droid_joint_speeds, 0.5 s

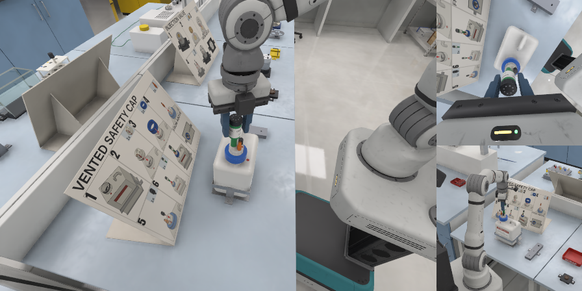R joints -33 14 104 0 62 -100, 462 258 257, 0 -1 -100, -73 -69 1, 37. Torso joints 455. Base. Camera 344 571 582, 30 -58 -76, -89 -46 0

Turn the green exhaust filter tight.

[0.00, -0.01, 0.00, 0.00, 0.00, 0.21, 0.82, 0.000, 0.000, 0.000, 0.000]
